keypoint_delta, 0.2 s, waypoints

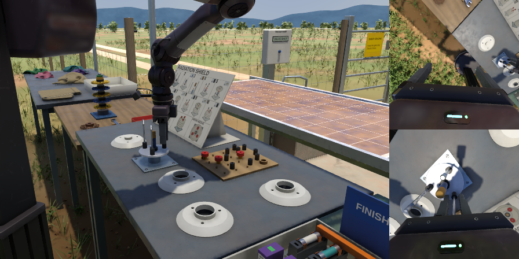R -103 360 987, 0 100 0, 9 0 100, 24. L -527 -4 1223, 0 100 0, 94 0 -34, 110. Base. Camera 440, 0 32 95, 100 0 0

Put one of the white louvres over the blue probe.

R500465500500499501500499501 L500500500500500500500500500 B500500500
